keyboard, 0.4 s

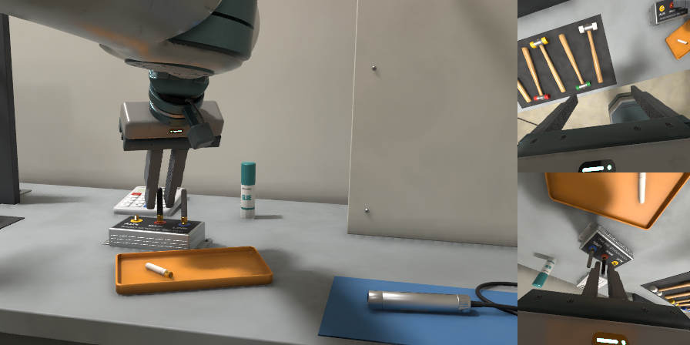R -144 213 876, -21 83 52, -93 0 -37, 17. L -502 36 752, 0 100 0, 94 0 -33, 128. Camera 280, 0 19 98, 100 -2 0

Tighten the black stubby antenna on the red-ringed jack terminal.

R> f1 e2 x17
